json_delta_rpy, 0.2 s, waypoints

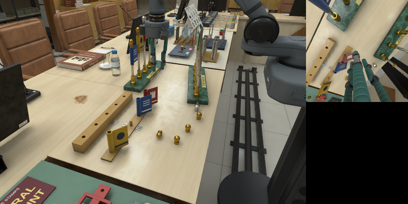R 600 14 175, -1 -1 -100, -18 -98 1, 34. Base. Camera 295 873 535, 30 -80 -52, -94 -35 0

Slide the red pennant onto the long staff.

{"arm": {"position": {"x": 9.8, "y": 44.0, "z": -25.4}, "rotation": {"roll": 0.4, "pitch": -0.5, "yaw": -4.5}}}
